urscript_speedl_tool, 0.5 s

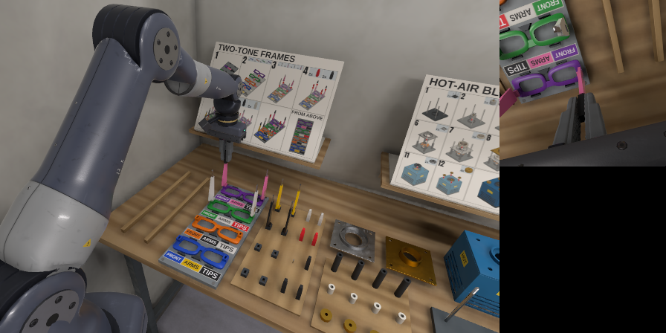R -43 435 707, 1 100 1, -91 0 41, 9. Camera 568, 4 55 83, 100 -8 0

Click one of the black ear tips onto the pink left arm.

speedl(in_tool([0.001, 0.000, 0.008, 0.00, -0.01, -0.02]), a=5)
rq_move(254)
